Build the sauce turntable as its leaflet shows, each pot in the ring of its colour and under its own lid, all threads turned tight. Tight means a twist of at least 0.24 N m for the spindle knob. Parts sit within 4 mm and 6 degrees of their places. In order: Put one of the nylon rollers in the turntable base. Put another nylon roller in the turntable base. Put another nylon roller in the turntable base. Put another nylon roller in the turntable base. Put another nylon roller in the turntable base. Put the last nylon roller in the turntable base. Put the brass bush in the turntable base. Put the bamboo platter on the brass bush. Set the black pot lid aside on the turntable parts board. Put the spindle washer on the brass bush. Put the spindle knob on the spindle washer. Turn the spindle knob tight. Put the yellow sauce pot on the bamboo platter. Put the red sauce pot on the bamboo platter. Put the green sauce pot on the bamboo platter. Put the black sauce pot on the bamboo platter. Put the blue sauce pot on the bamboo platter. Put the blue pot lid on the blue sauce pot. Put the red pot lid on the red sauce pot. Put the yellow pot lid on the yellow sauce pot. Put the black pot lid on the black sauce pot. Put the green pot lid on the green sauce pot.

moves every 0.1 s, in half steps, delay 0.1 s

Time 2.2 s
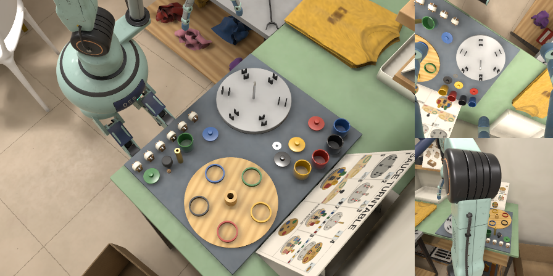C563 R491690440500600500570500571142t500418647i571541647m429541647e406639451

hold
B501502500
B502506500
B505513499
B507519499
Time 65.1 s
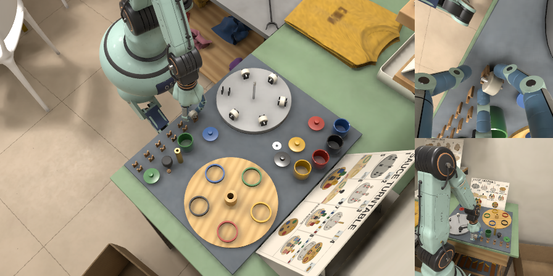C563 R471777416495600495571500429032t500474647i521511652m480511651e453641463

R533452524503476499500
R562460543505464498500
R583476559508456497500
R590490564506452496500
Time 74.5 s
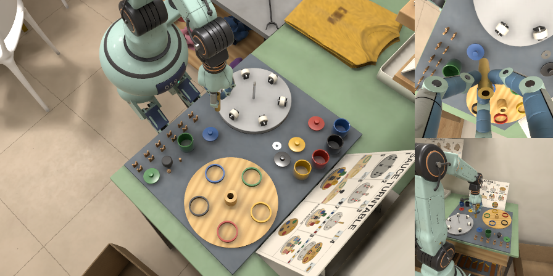C563 R499739407499600499577500436011t500488646i512507646m488506646e450640468

R591496580
R585500575i481488487m520492488
R566508558
R546516540
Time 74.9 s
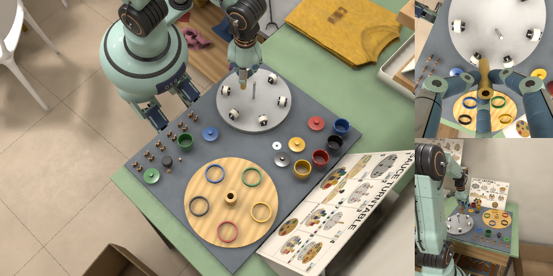C563 R518738424499600499577500436011t500488646i512507646m488507646e452641466

R525516522
R513510510
R506504505
Ri480490487m518489488
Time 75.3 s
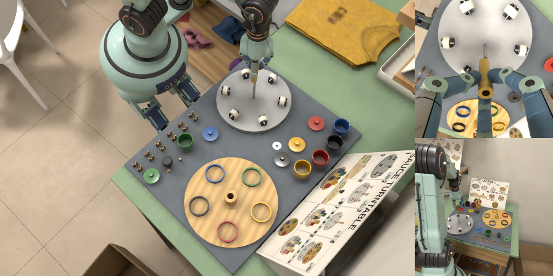C563 R523741428500600500577500436011t500488646i513506646m489508646e455641465

R502502501
Ri479492487m517487488
hold
hold
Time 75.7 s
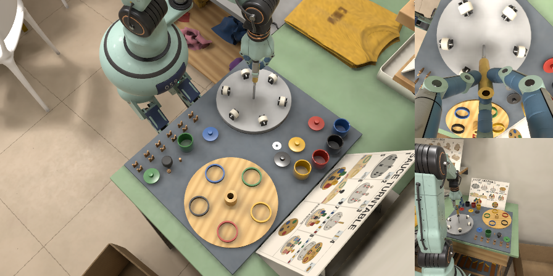C563 R523741428500600500577500436011t500488646i513506646m489508646e455641465

R497500501499500497500
R496504500498500495500
R496508500500500496500
R497512501
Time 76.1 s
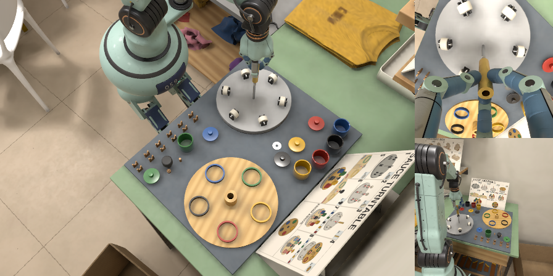C563 R523742428502600499577498436011t500488646i513506646m489508646e453641466

R500516500i478492487m517487488
R500516500
hold
hold
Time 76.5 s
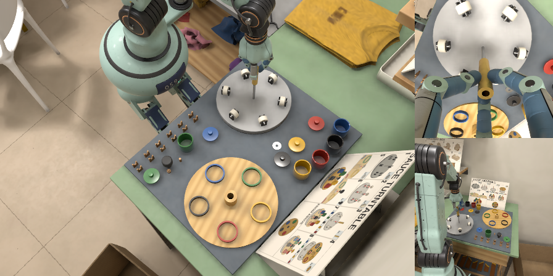C563 R523746428503600500577498436011t500488646i512508646m487506646e455641465

Ri481489488m520491488
R500500500
R500502500i482487488m521493488
R500512500
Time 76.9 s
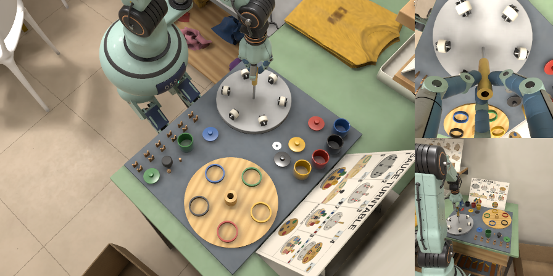C563 R523746428503600500577498436011t500488646i511509646m486505646e455641465

R500524500
R500538500
R500552500m521494488
R500560500
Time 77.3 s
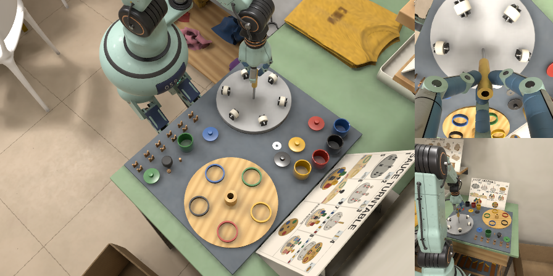C563 R523752428503600500577498436011t500488645i511508646m487505646e459642463

R500558500i482487487
R499550502
R500540500
R500528500
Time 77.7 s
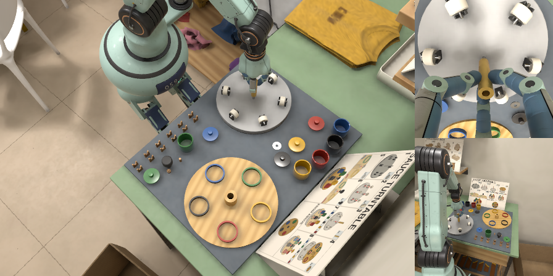C563 R523764428503600500577498436011t500488645i512508646m488507646e465645459

R500518500
hold
hold
R499500502
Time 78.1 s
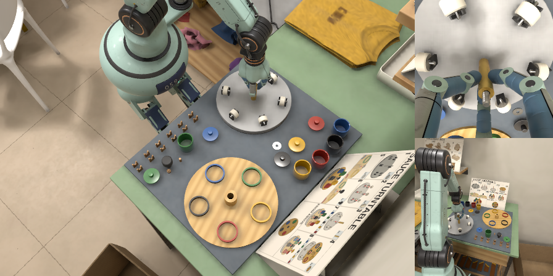C563 R523768428503600500577498436011t500488645i513508646m488507646e466645458

hold
R500502500t500510495i485490491m515494492
Rt500503499i495497498m505498498
Rt500499500i501501500m499501500
Rt500497500i503502500m497502500
Rt500495500i504502500m496502500
Rt500481500i515508500m485509500
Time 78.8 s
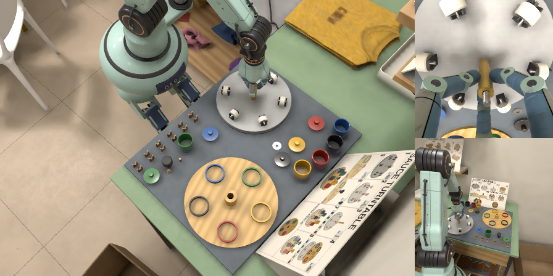C563 R523768428503600500577498436016t500485646i515509646m486508646e466645458

Rt500481500i515508500m485509500
Rt500486500i511506500m488507500
hold
Rm498501501
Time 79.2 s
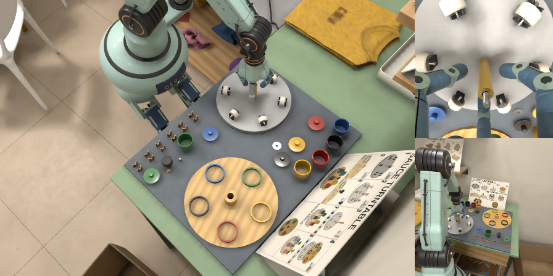C563 R523768428503600500577498436050t500467646i529516647m472516646e466646458

R500498500
R500492500
R500484500
R500472500
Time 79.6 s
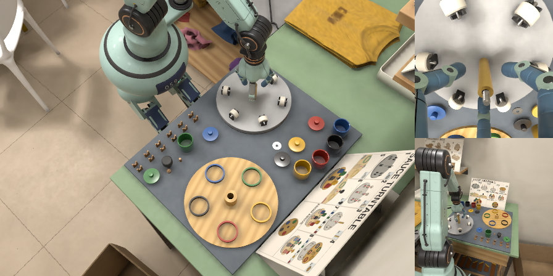C563 R523766428503600500577498436052t500466646i529517647m470517647e465645459

R500464500
R500456500
R498448495
R491456465
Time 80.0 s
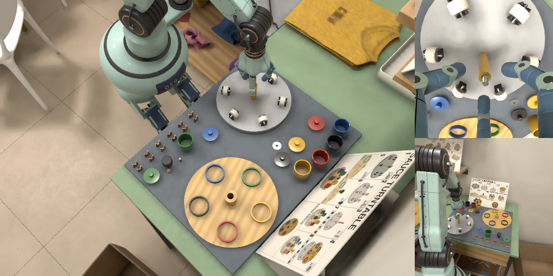C563 R523756428503600500577497436052t500466646i529517647m470517647e460643462

R484470432500502500500
R478486403
R472496387501504503500
R470500380
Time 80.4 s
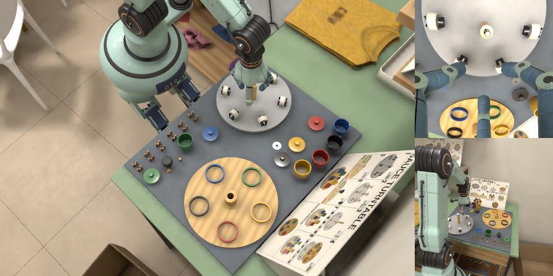C563 R518752409503600501576498435052t500466646i529517647m470517647e461644457

R469502372499504502500
R469502372497504501500
R469504377497504503500
R469506377
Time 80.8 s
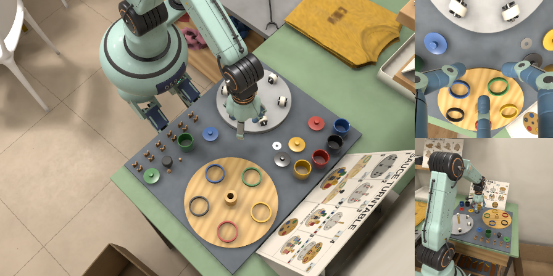C563 R511752381502600501574499433052t500466646i529517647m470517647e466650444

R469512377499504502500
R469520377
R470530380497504501500
R476544397497504503500
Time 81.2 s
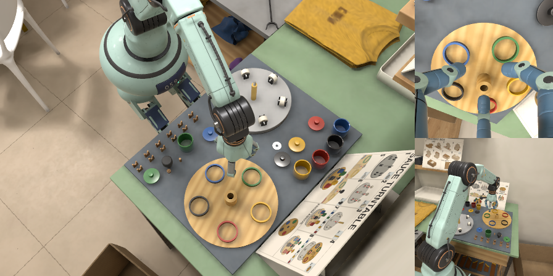C563 R504756354501600501572500431052t500466646i529517647m470517647e469662426

R480558417
R487560446497502501500
R494550473
R500530491
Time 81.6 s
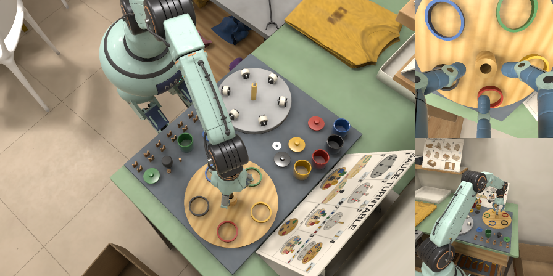C563 R501768342500600501571501430052t500466646i529517647m470517647e471672415

R501512498
hold
hold
R504516502
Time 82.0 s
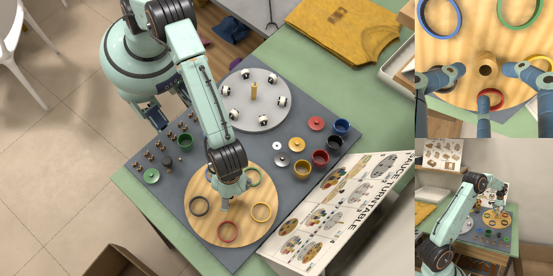C563 R501769341500600500571500430052t500466646i529517647m470517647e471673415

R505532502
R504538502
R500536500
R500528500
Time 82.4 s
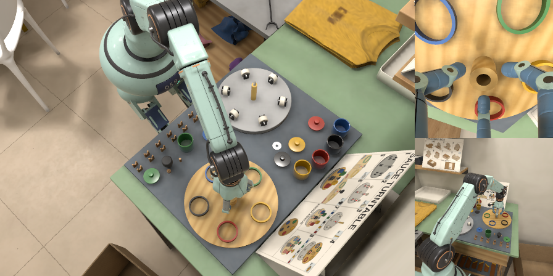C563 R502776341500600500571500430052t500466646i529517647m470517647e472676413

R500520500
hold
hold
R500500500
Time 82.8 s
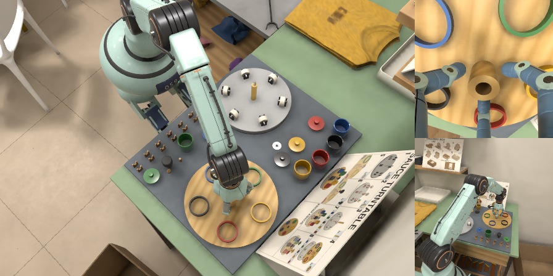C563 R502779342500600500571500430052t500466646i529517647m470517647e473677413

hold
Rt500504501i496498500m505497500
hold
Rt500504500i496498500m505497500
Rt500506500i496498500m505497500
Rt500506500i496498500m505497500
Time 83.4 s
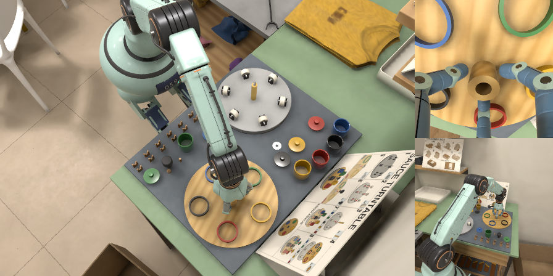C563 R502779341500600500571500430042t500470647i525515647m475514647e473677413

Rt500505500i496498500m505497500
Rt500505500i496497500m505497500
Rt500501500i496497500m501499499
Rt500506498i493496497m509495496
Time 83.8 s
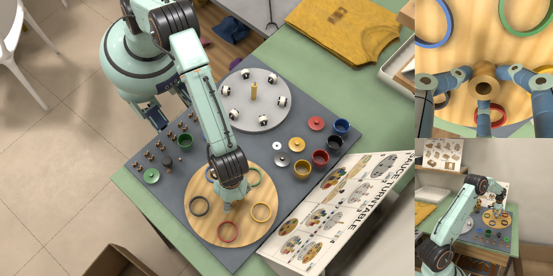C563 R502779341500600500571500430033t500476647i521512647m479512647e473677413

Rt500518492i479488489m523487487
Rt500523488i473485483m529483482
hold
R500496500t500521489i475485484m527484483
R500486500
R500474500
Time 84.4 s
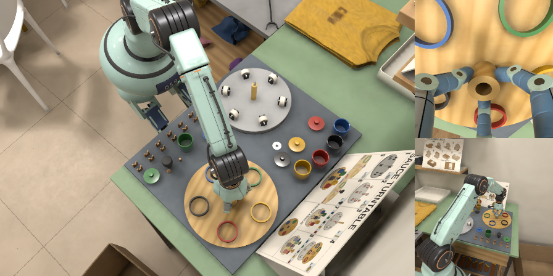C563 R502779342500600500571500430029t500478646i520512646m481512646e472676413

R500456504t500523488i472483482m530481480
R501440512500504500500t500522489i474483483m528482481
R507428527500506500500t500525487i471482480m531480478
R511424544500508500500t500528484i468480476m533478474
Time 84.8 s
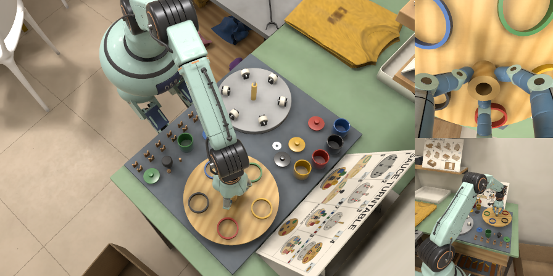C563 R502769343500600500570500428029t500478646i520512646m481512646e471670418

R516432557500510500500t500529483i466480474m535478472
R517444569502510501500
R520452577502510501500i467480475m534478473
R521460581500510500500
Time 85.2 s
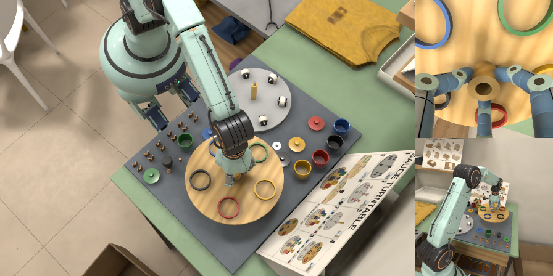C563 R506755357500600500565500424029t500478646i519512646m481512646e469659430

R521468586501510498500
R521474586503510499500
R522478589502510501500
R523482587502510501500
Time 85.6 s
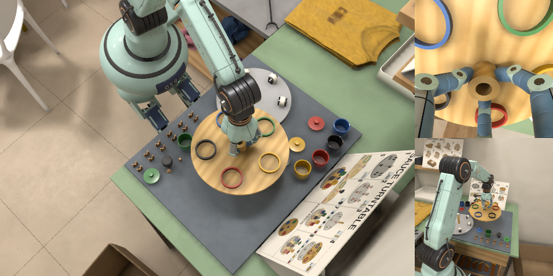C563 R510749376500600499558499419029t500478646i519512646m481512646e466651444

R524484589502510501500
R522488589502510501500
R522490589501510498500
R522492589501508498500i467479475m534477473
